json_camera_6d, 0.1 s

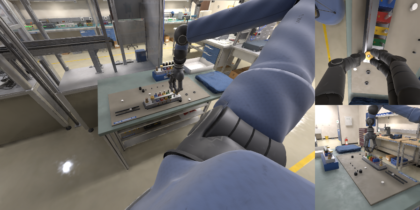R 133 -110 799, 0 72 70, -42 -63 65, 11, tips 0 -17 176, 15 17 178, -15 18 177. Base. Head -48 44. Camera 586, 0 -72 -70
{"arm": {"position": [0.133, -0.110, 0.799], "rotation": [-0.906, 0.296, -0.303, -0.424, -0.631, 0.650], "gripper": 0.011, "thumb": [0.000, -0.017, 0.176], "index": [0.015, 0.017, 0.178], "middle": [-0.015, 0.018, 0.177]}, "base": [0.000, 0.000, 0.000], "head": [-0.839, 0.766]}

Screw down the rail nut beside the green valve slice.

{"arm": {"position": [0.132, -0.108, 0.801], "rotation": [-0.919, 0.276, -0.283, -0.395, -0.640, 0.659], "gripper": 0.012, "thumb": [0.000, -0.017, 0.176], "index": [0.015, 0.017, 0.177], "middle": [-0.015, 0.016, 0.177]}, "base": [0.000, 0.000, 0.000], "head": [-0.838, 0.766]}
